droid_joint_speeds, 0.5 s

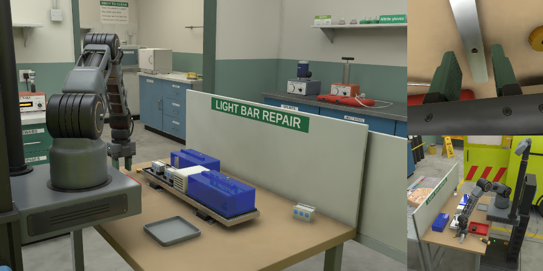R joints -54 54 92 0 34 -36, 349 400 33, 0 0 -100, 100 0 0, 38. Torso joints 581. Base. Camera -241 -951 513, 57 79 -23, 81 -58 2

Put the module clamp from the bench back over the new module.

[-0.01, 0.09, -0.07, 0.00, -0.02, 0.01, 0.82, 0.000, 0.000, 0.000, 0.000]
